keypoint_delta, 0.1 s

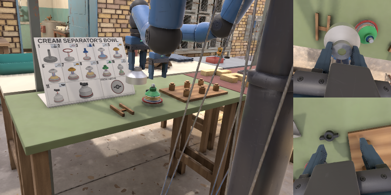R 74 292 1202, 0 100 0, 82 0 58, 74. L -29 203 973, -1 100 -1, 82 1 57, 42. Base. Camera 379, 2 33 95, 100 -6 0

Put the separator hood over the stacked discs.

R500500500 L541500529493500496510501508 B500500500
